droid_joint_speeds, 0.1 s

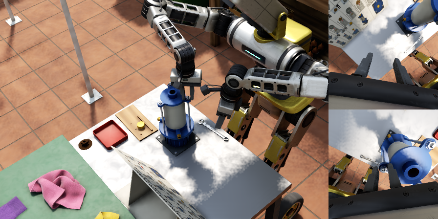R joints 117 34 -102 116 -68 84 35, 359 -96 277, 0 0 -100, 68 -74 0, 22. L joints 138 42 -117 116 -59 68 11, 389 114 336, 15 -21 -97, -80 -59 0, 50. Torso joints 382. Base. Camera 1080 853 1438, -38 -59 -71, -78 62 -10

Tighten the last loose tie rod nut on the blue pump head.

[0.06, -0.03, 0.07, -0.09, 0.12, 0.12, -0.09, 0.80, 0.00, 0.01, 0.00, 0.00, 0.00, 0.00, -0.01, 0.55, 0.001, 0.000, 0.000, 0.00]
